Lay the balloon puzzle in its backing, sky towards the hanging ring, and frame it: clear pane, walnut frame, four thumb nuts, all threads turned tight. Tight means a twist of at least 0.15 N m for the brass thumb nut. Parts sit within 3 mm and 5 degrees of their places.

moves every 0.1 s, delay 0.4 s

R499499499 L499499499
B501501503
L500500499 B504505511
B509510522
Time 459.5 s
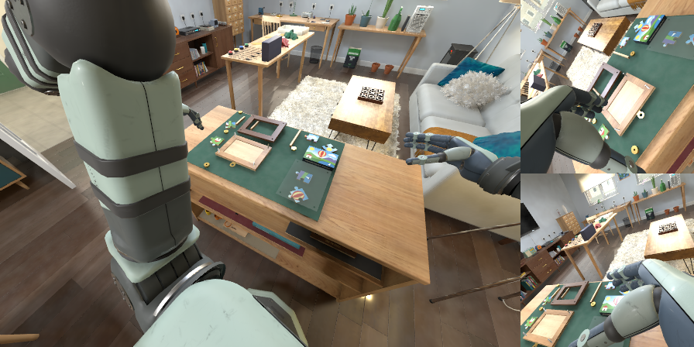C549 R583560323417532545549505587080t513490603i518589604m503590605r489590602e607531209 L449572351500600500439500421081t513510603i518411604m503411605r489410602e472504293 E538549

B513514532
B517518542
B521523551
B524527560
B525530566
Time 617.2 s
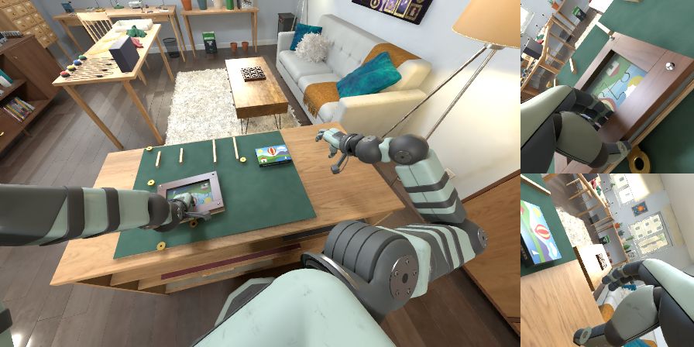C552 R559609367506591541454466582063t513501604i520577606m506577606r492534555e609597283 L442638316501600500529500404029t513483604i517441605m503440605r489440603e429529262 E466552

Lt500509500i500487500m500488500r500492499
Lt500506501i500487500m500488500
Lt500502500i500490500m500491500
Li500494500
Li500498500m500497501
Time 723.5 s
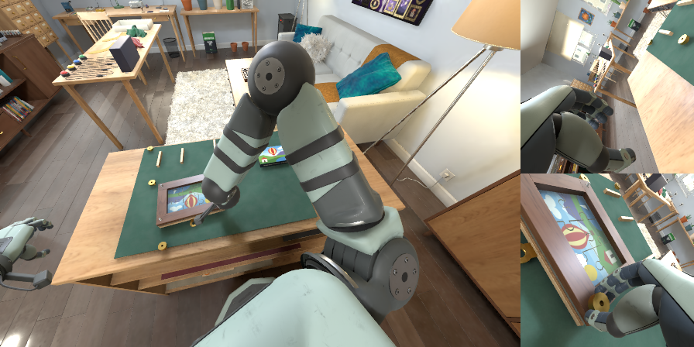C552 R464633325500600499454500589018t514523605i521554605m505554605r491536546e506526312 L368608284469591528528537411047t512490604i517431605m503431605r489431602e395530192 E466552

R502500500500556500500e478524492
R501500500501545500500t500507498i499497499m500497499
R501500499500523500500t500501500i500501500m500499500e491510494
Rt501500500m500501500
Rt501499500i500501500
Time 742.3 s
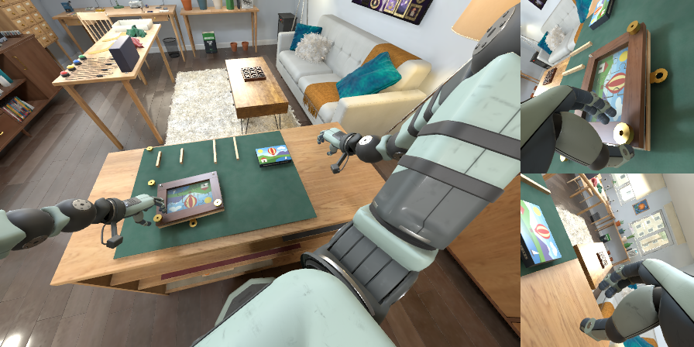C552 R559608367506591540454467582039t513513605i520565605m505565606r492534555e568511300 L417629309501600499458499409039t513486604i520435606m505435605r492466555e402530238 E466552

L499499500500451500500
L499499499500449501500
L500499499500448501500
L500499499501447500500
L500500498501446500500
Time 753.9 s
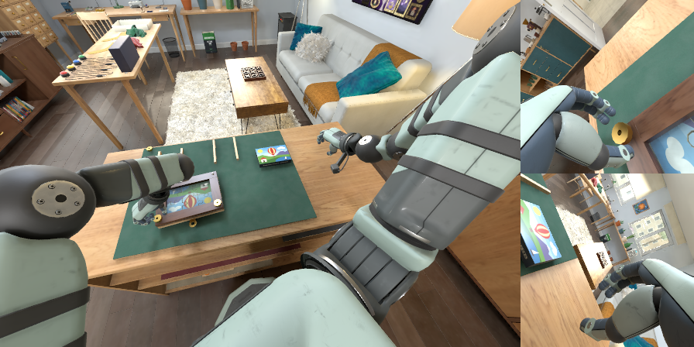C552 R559608366506591540454467582039t513513605i520565605m505565606r492534555e567511300 L416631309500600500589500546039t513487604i520435605m505435606r492466556e439541272 E466552

Lt500496500i500504500m500506500
Lt500496500i500504500m500503500
Lt500496500i500504500m500500499
Lt500501500i500504500
Lt500501500i500504500
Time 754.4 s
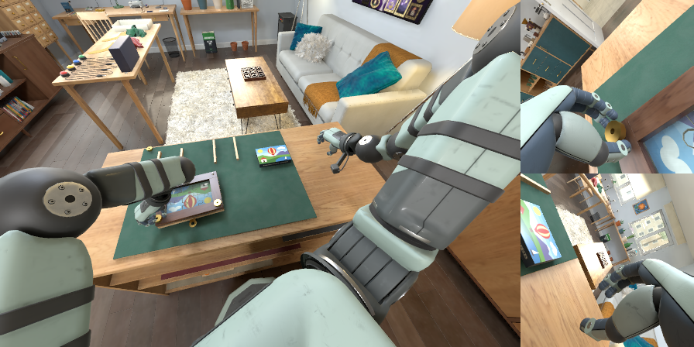C552 R559608366506591540454467582039t513513605i520565605m505565606r492534555e567511299 L416634309500600500589500546025t513480605i520442605m505444606r492466556e439543273 E466552

Lt500496499i500501500m500504499
L500500499500514500500t500490498i499503499m500506499r500500498
L501500500500535500500t501489498
L501499499500549500500i499503499m500505498r500500497
L501499499500553500500t500491498m500506498
L501500499500554500500i500504499r500500498
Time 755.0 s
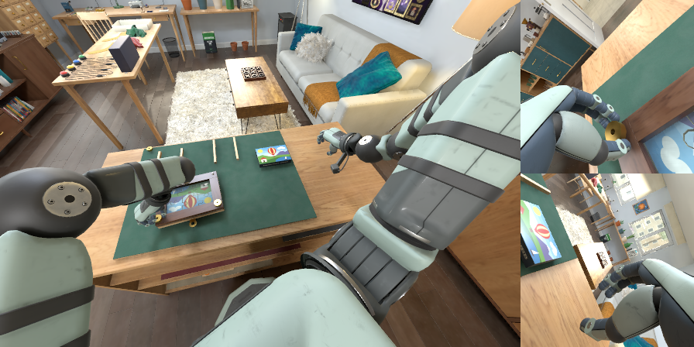C552 R559608366506591540454467582039t513513605i520565605m505565606r492534555e568511300 L416634309500600500589500546022t513479605i520446605m505444605r492466556e439543273 E466552

L501500499500553499500r500500498
L502500499501551499500
L502500498501548500500t499491498m500507498r500500498
L501500498500547500500r500500498
L501500498500547499500r500500498e467500473
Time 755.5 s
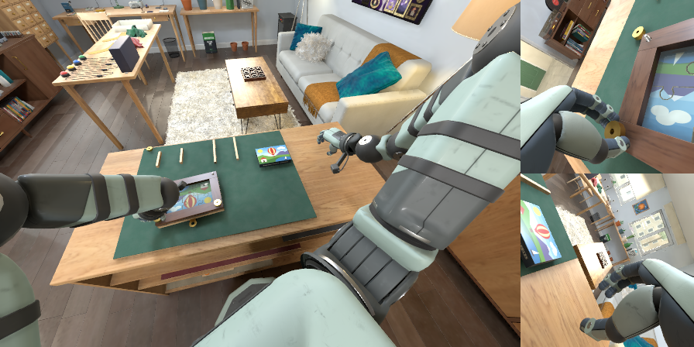C552 R559608367506591540454467582039t513513605i520565605m505565606r492534555e567511300 L417634309500600499593499464019t514477605i520446605m505445605r492466552e432530264 E466552

L501500498500547499500t500489497m500508497r500499498
L501501497500550500500t500488497i499504499
L501501497500553500500
L501500497501554499500r500499499
L500500497500554499500
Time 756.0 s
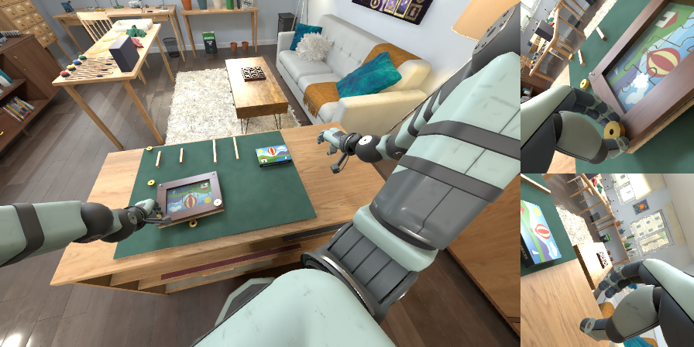C552 R559608367506591540454467582039t513513605i520565605m505565606r492534555e568511300 L418634309501600499530499404019t513477605i520447605m505445606r492466549e414526248 E466552

L500500497500554500500
L500500497500554500500
L499500497500553500500
L499500497500553500500
L499500497499552500500
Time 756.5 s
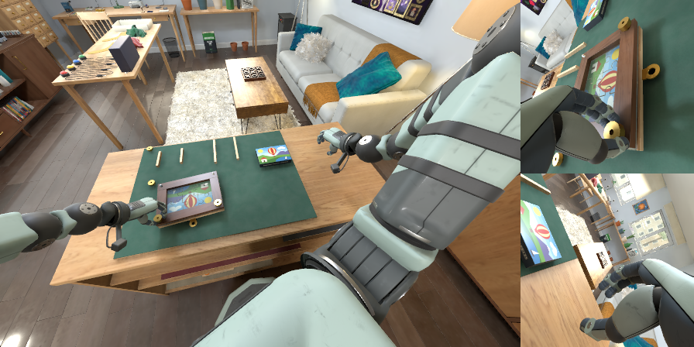C552 R559608367506591540454467582039t513513605i520565605m505565606r492534555e568511300 L418634308501600499438500421018t513477605i520447605m505445605r492465547e404533244 E466552

L499500498499553500500
L499500498499553500500
L499500498500553500500
L499500498500552500500
L499500499499552500500
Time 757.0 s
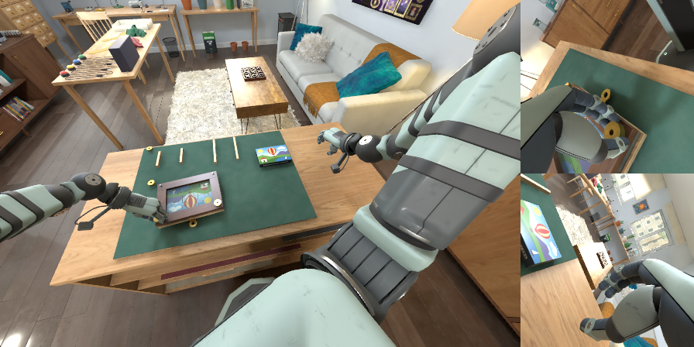C552 R559608366506591540454467582039t513513605i520565605m505565606r492534555e568511300 L417634308500600500401500510018t513477605i520447605m505445605r492464547e408545257 E466552

L499500499499552500500
L499500499500550500500t500490497i500502499m500506498e535504516
L500499499500531500500t500497499i500501500m500502499
Lt500501500i500499500m500499500
L499500498500501500500
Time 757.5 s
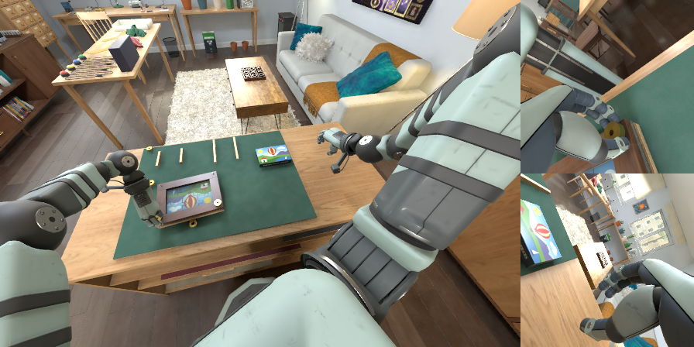C552 R559608366506591540454467582039t513513605i520565605m505565606r492534555e568511299 L416634308501600500455501589018t513477605i520447605m505445605r492464547e420557270 E466552

Lt499501500i500499500m500499500
Lm500499500
Lt500503500i500497500m500497500
Lt500506500i500493500m500494500r500501502
Lt500509500i500490500m500492500r500501504
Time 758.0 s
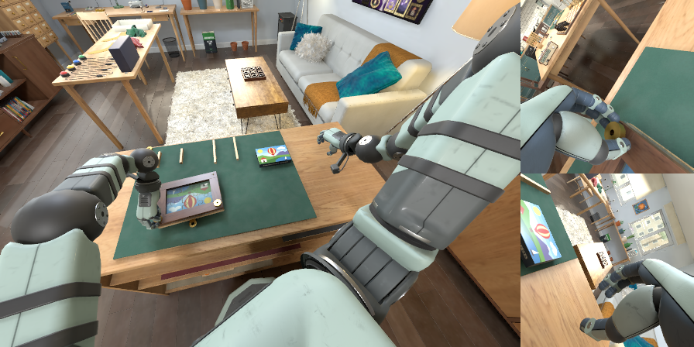C552 R559608366506591540454467582039t513513605i520565605m505565606r492534555e568511299 L416634308501600499501501600021t513479605i520446605m505444605r492464547e430558274 E466552

Lt500506500r500501505
Lt500503500r500501505
Lr500501504
hold
Lt500499500r500500502
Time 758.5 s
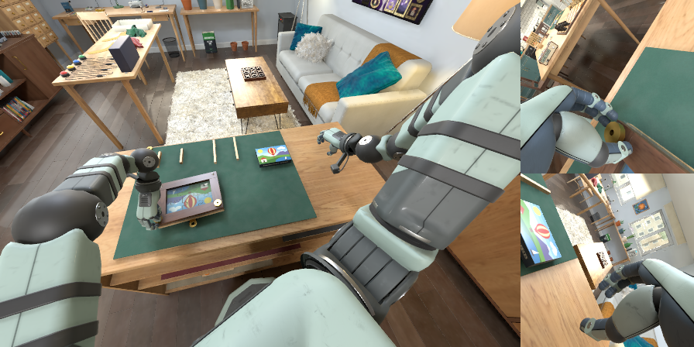C552 R559608366506591540454467582039t513513605i520565605m505565606r492534555e568511300 L416634308501600499501501600033t513484605i520440605m505438606r492465549e430558274 E466552

hold
hold
L500496498501478500500
L500491498501456500500
L499489497500448500500
L499490497500447500500
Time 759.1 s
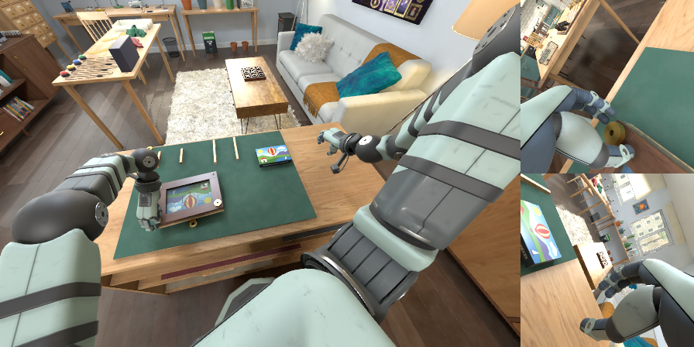C552 R559608366506591540454467582039t513513605i520565605m505565606r492534555e568511300 L416634308501600499501501600039t513487605i520435605m505434606r492466555e430558275 E466552

L501494498500447500500
L502497499500447500500
L501499499501447500500
L500499499501448500500
L500499499500448500500
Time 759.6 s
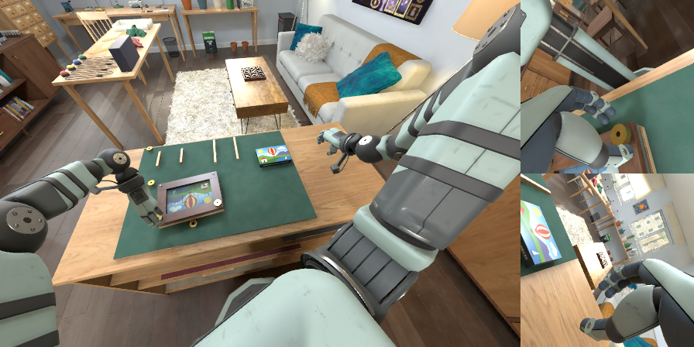C552 R559608366506591540454467582039t513513605i520565605m505565606r492534555e568511300 L416630308500600499427500568039t513486605i520435605m505434606r492466555e417553267 E466552

L500500499500448500500
L500500500501447500500
L500499500501447500500
L500499500501448500500e498482478
L500500500500447501500
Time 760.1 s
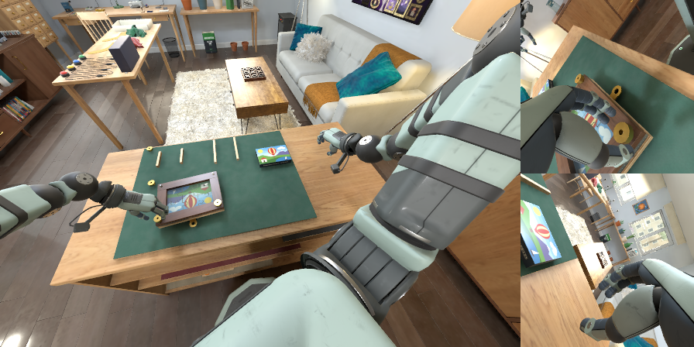C552 R559608367506591540454467582039t513513605i520565605m505565606r492534555e568511300 L417630308500600499403500476039t513486605i520435605m505434606r492466555e405540252 E466552

L500500500500447501500
L500499500500448500500
L500499500501450500500
L499499500501451501500e528493523
L499498500500451501500e530499528
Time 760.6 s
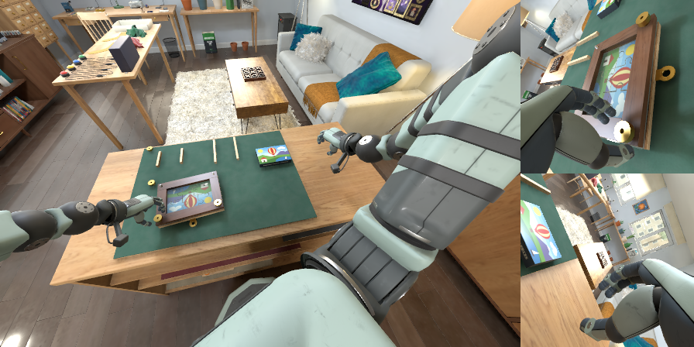C552 R559608367506591540454467582039t513513605i520565605m505565606r492534555e568511300 L417630309500600499469499405039t513486605i520435605m505434606r492466555e404529240 E466552

L499498500500451500500
L499499499500449500500
L500500499500448500500
L500500499500447501500
L499500498500446501500
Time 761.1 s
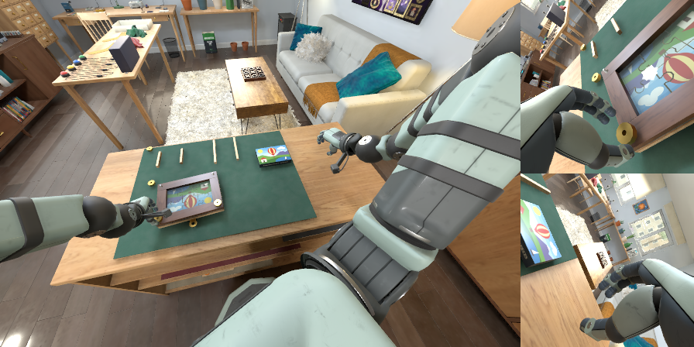C552 R559609367506591540454467582039t513513605i520565605m505565606r492534555e568511300 L416630309501600499557499418039t513486605i520435605m505434606r492466555e417523249 E466552

L499499498501446500500
L500500498500447500500
L501500498500460500500
L501500498500482500500
hold
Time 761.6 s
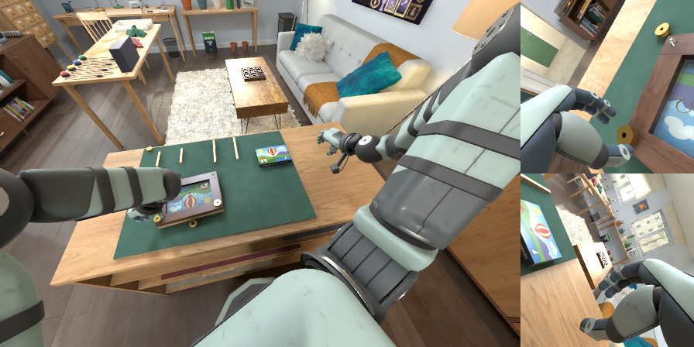C552 R559609366506591540454467582039t513513605i520565605m505565606r492534555e567511300 L416630309500600499600500502039t513486605i520435605m505434606r492466555e436530265 E466552

hold
hold
hold
hold
L499499499
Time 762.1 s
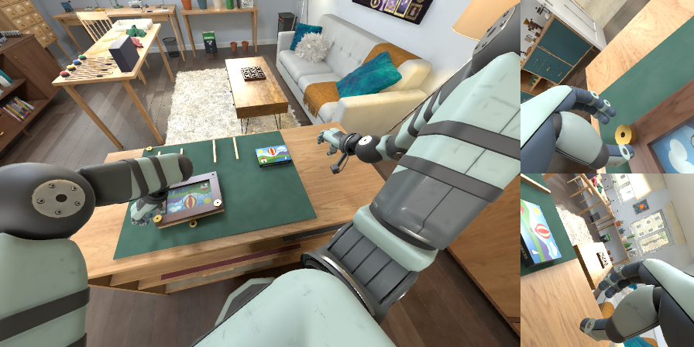C552 R559609366506591540454467582039t513513605i520565605m505565606r492534555e568511300 L416630308500600499589500546039t513486605i520435605m505434606r492466555e440540271 E466552

L499499499
hold
hold
L501504499
L503508499t500498500i500501500m500502500
L502509498t500494500i500505500m500506500
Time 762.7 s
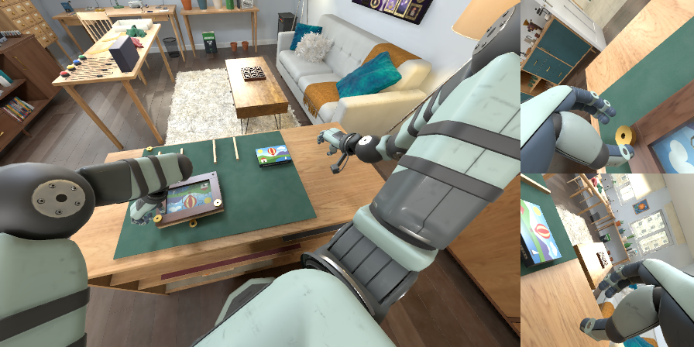C552 R559609366506591540454467582039t513513605i520565605m505565606r492534555e568511300 L416630309500600499589500546039t513486605i520435605m505434606r492466555e441540271 E466552

L501509498
L500506498t500495500i500505500m500506500
Lt500495499i500504500m500506499
Lt500495500i500504501m500506500
Lt500495500i500504500m500505500
Lt500501500i500505500m501500500
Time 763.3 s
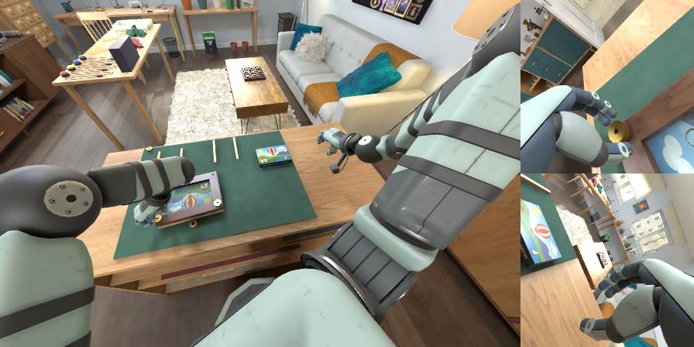C552 R559609366506591540454467582039t513513605i520565605m505565606r492534555e568511300 L417633309500600499589500546031t513482605i520439605m505439606r492466555e440542272 E466552

Li500507500m500499500
Lt500495499i500503500m500503499
L500500499t500490498i499504498m500506498r500500498
L500500499500503500500t500492498i499502498m500505498
L500500499500522500500t501492498i499504498r500500497
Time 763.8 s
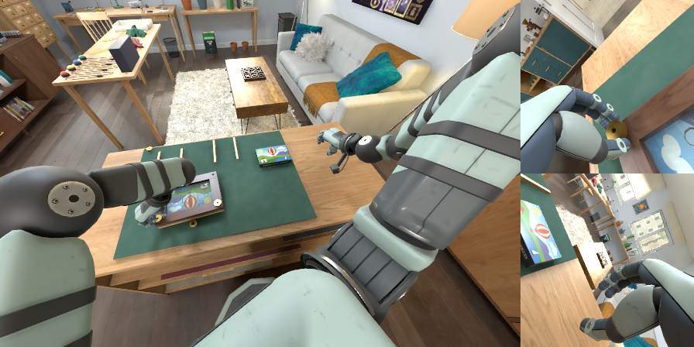C552 R559609366506591540454467582039t513513605i520565605m505565606r492534555e568511300 L417634309500600499589500546022t513479605i520444606m505444606r492466555e440542273 E466552

L500500499500542500500t501491498i499505499m500505499e486477485
L500499500501551500500r500500498
L500499500501554499500t500490498r500500498
L501500500500553499500m500505498r500500498e474481478
L502500500500552500500t500489497r500500498
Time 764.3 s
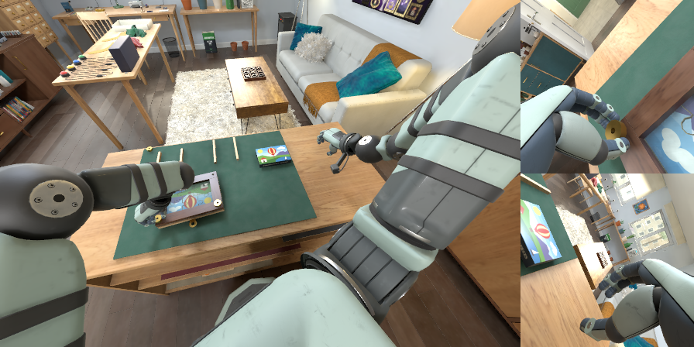C552 R559609366506591540454467582039t513513605i520565605m505565606r492534555e568511300 L416634308500600499597500525020t513478604i520445605m505445605r492466553e440540271 E466552

L502500500501550500500i499506498m500506497r500500498
L502500500501548500500r500500498
L502501499500547499500t501489497r500499498e461500470
L502501499500547499500
L502500498500549500500t502487497m499507498
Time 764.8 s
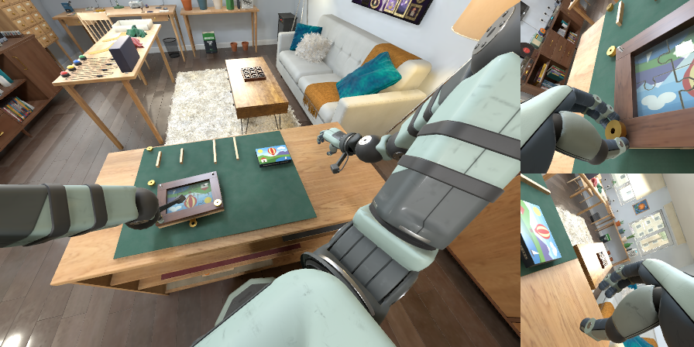C552 R559608367506591540454467582039t513513605i520565605m505565606r492534555e568511300 L417634309500600499574499433019t513477604i520446605m505445605r492466550e427528260 E466552

L502501498500551500500r500499499
L502501498500553499500
L502500498500554499500
L502501497500555499500
L502501497500554500500
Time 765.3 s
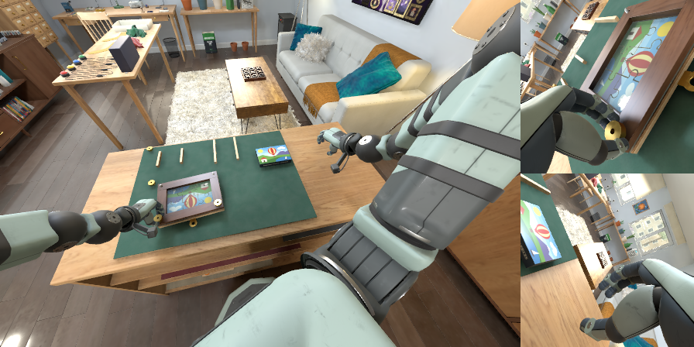C552 R559608367506591540454467582039t513513605i520565605m505565606r492534555e568511300 L418634309500600499495499400019t512477604i520446605m505445605r492465548e408528244 E466552

L501500497500554500500
L501500497500553500500
L501501497500554500500
L500501497499554500500
L500500497499553500500
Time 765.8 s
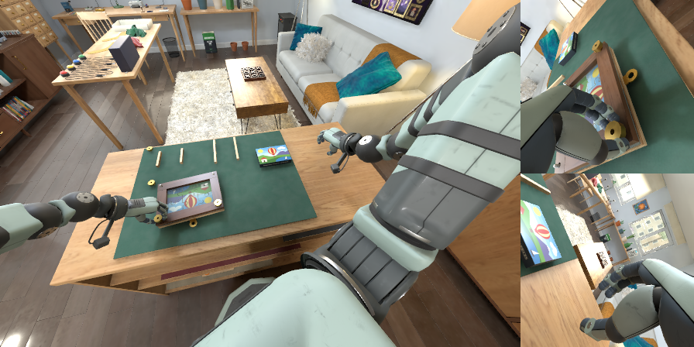C552 R559608367506591540454467582039t513513605i520565605m505565606r492534555e568511300 L418634308500600500413500450019t513478605i520447605m504446605r492464547e403536246 E466552

L500500497499553500500
L500500498500553501500t500486496i500504499m501506498r500499500
L499500498500553501500
L499500499500553501500e534512521
L499500499499553501500
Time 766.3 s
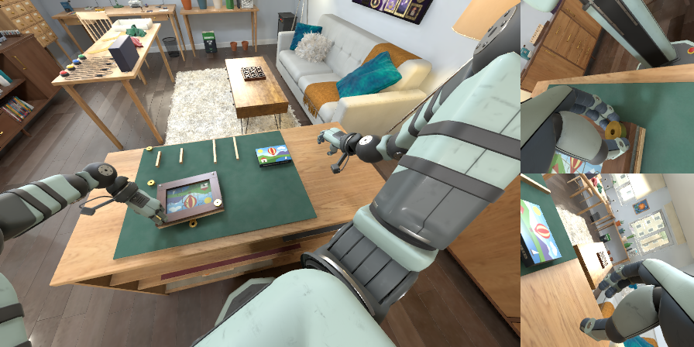C552 R559608366506591540454467582039t513513605i520565605m505565606r492534555e568511299 L417634307501600500411501546019t513478605i520447605m504446605r492464547e410549261 E466552

L500500499499543500500t501492498i499502499m500504498
L500500499500522500500t500499500i500501500m500501500
Lt500501500i500499500m500499500
hold
Lt500501500i500499500m500499500
